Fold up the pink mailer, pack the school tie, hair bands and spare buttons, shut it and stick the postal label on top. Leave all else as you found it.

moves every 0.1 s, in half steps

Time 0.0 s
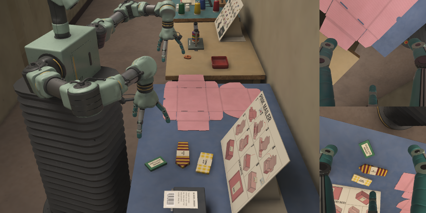C533 R479695522500600500534500594142t500418647i571541647m429541647e437632466 L503693679500600500466500406142t500582647i571459647m429459647e447645721

R497498500 L497496500
hold
hold
L497498497
R497498497 L497498497
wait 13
R493498499500496500500t500501500i499500500m501500500 L497496494500494500500t500499500i499501500m501501500
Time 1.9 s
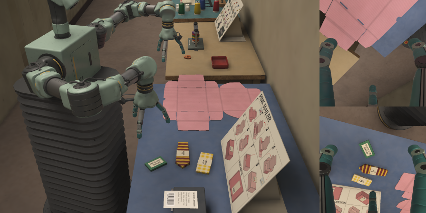C533 R479695522500600500534500594142t500418647i571541647m429541647e437632466 L503693679500600500466500406142t500582647i571459647m429459647e447645721

R467502499500472500500t500509500i492496500m508496500 L501498470500468500500t500491500i492505500m508505500
R438508498500442500500t500512500i490494500m510494500 L505500441500438500500t500488500i490506500m510506500
R415512498501420499500t500511500i491494500m509494500 L508502418501414499500t500489500i490505500m510505500
R411514497501416499500t500508499i491495499m509495499 L507502407500404500500t500492500i490505500m510505500
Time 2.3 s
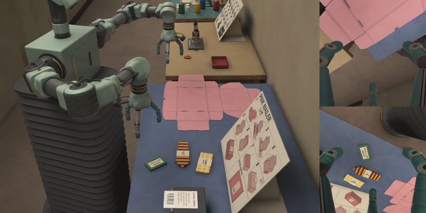C533 R471696522500600500509500600124t500430647i561535647m439535647e433632463 L504693672500600500493500400124t500570647i561465647m439465647e453647719

R435508498500440500500t500506500i491495500m509495500 L509502405500402500500t500494500i490505500m510505500
R465504499500468500500t500505500i491495500m509495500 L507504407500402500500t500495500i491506500m509506500
R489498500t500506500i490494500m510494500 L509504408500402500500t500495500i491506500m509506500
Rt500507500i490494500m510494500 L509504408500400500500t500493500i490506500m510506500
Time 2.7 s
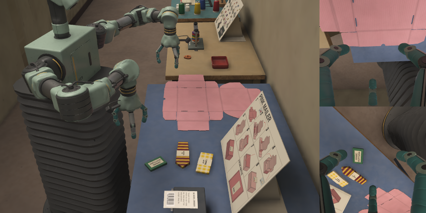C533 R463698522501600500482500598102t500438647i550529647m450529647e430632460 L505694656500600500548500412102t500563647i550471647m450471647e466652712

Rt500508500i490494500m510494500 L509502408500400500500t500492500i490506500m510506500
Rt500508500i490494497m510494497 L509502408500400500500t500491500i490506498m510506498
Rt500508500i490494494m510494494 L509502408500402500500t500492500i496502500m504502500e573522428
Rt500508500i490494490m510494490 L509504408500402500500t500492500i496502498m504502498e567512431
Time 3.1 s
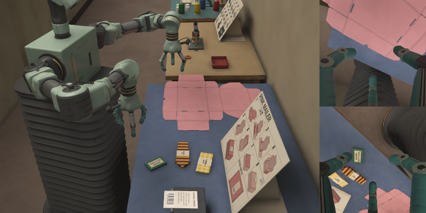C533 R463698522500600500482500598075t500448647i537521644m463521644e430631460 L507695641499600500588500452078t500552647i539478646m461478646e478657701

Rt500509500i490494489m510494489 L509502408501402499500t500492499e566502427
Rt500512493i496498494m504498494 L509504408501400499500t500498499i494503498m506503498e561500426
Rt500512490i497498496m503498496 L509502408501400499500t500490498i485508495m515508495e559498423
Rt500512487i498499498m502499498 L509502408499400499500t500498500i499501500m501501500e553496423
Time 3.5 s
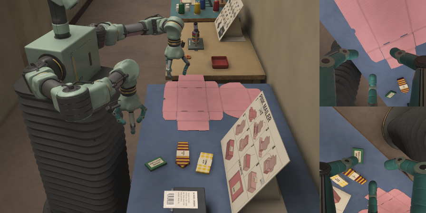C533 R463698522500600500482500598052t500462641i528516634m472516634e430631460 L509696625500600500600500507063t500545646i532481643m468481643e489657689

Rt500509495i497498497m503498497 L506502408500402500500t500497499i505498501m495498501e550498423
Rt500508501i489494494m511494494 L507502407499402499500e547500417
Rt500497503i499500500m501500500 L509502408500402500500t500500499e544498415
Rt500499497i502501502m498501502 L509502408500400500500t500500499e540500413
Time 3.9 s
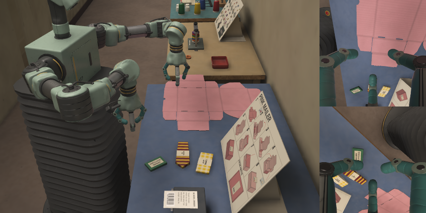C533 R463698522500600500482500598036t500471637i521512630m479512630e430631460 L511697610500600500580500560067t500542645i536480644m464480644e497657676

R497498500t500502496i498499500m502499500 L509504408500400500500e536498415
Rt500501496i503501501m497501501 L508504415499406499500e530500418
L505502438499434499500e519504443
Ri504502501m496502501 L501498467499464499500e510508467
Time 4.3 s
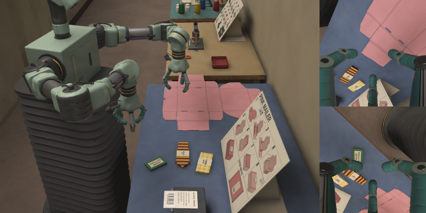C533 R463698522500600500482500598041t500470633i524514632m476514632e430632460 L513698595500600500539500592067t500542644i536480644m464480644e502656663

hold
hold
L497498503500500500500
hold
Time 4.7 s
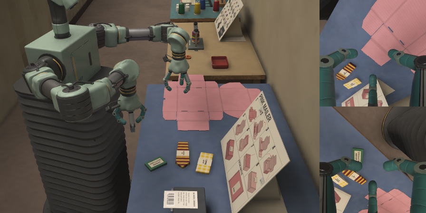C533 R463698522500600500482500598045t500470632i526515632m474515632e430631460 L513698594500600500534500594067t500542644i536480644m464480644e502657661

hold
hold
R497496500 L496496501
hold
hold
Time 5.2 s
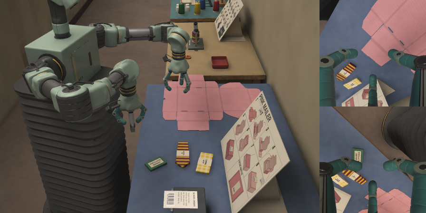C533 R463698522500600500482500598045t500470632i526515632m474515632e430631460 L513698594500600500534500594068t500542644i536480644m464480644e502657661

hold
hold
B501503502
B503512509
B506526519
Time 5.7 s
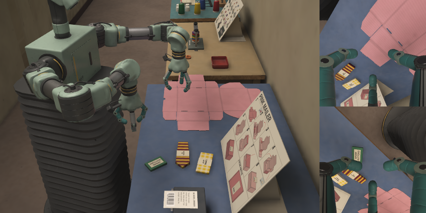C533 R465698524501600501481499598045t500470632i526515632m474515632e432631462 L513697597500600500532499595068t500542644i536480644m464480644e502657664

B509540529
R504496516 B511552537
B512560544
B513565547
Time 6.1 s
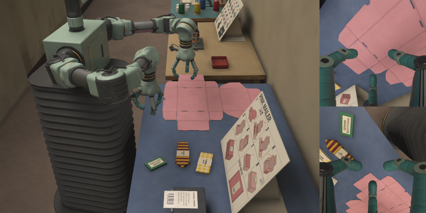C533 R483698553500600500470500596045t500470632i526515632m474515632e455631484 L524698631499600500522500598068t500542644i536480644m464480644e504657692

B513566548
B513563546
B512557542
B510548535
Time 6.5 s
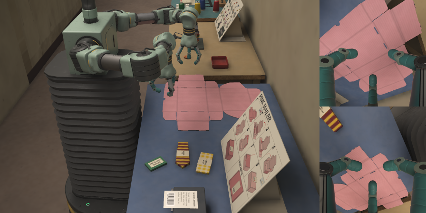C533 R499697587500600500459500591045t500470632i526515632m474515632e479631515 L530698670500600499510501600068t500542644i536480644m464480644e503657728

L497496494 B508537527
B505523517
hold
hold
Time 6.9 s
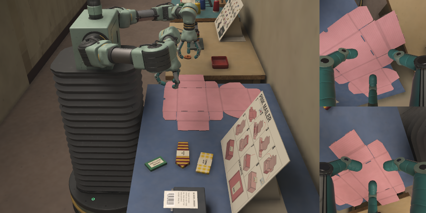C533 R503697599500600500455500589045t500470632i526515632m474515632e488631529 L530698683500600499506501600068t500542644i536480644m464480644e501657743

hold
hold
hold
hold
